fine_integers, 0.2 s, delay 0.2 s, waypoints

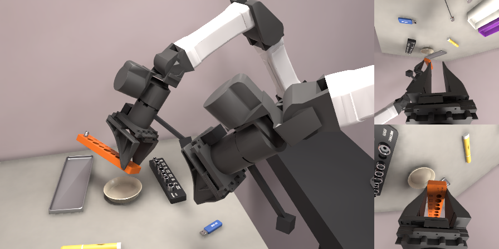R 554 -114 109, 54 10 -83, 60 66 46, 42. L 425 113 180, 52 -52 -68, 69 73 -3, 28. Camera 533 616 589, -13 -88 -46, -99 15 0
55426,-11386,10901,10473,24018,4371,4166,42529,11259,18032,8560,21880,-4127,2767

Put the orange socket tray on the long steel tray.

58212,-12223,10521,14959,21229,4423,3184,42532,11255,18042,8542,21851,-4126,2765
